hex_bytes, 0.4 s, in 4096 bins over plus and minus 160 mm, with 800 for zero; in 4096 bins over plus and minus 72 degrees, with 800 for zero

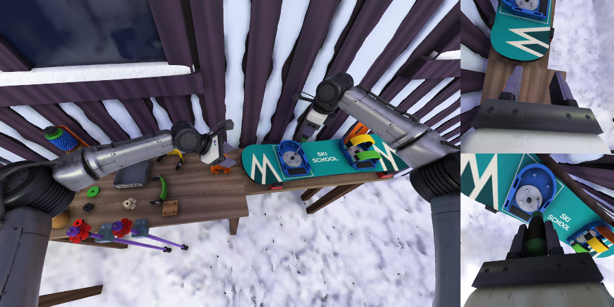R 308 439 420, 0 100 0, 63 0 78, 29. L -5 453 306, 70 71 8, 11 0 -99, 50. Base. Head -6 55. Camera 661, 0 82 57, 100 0 0

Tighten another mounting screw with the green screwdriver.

8018027978007FF6AAFEF800800800800800800775800800800800800
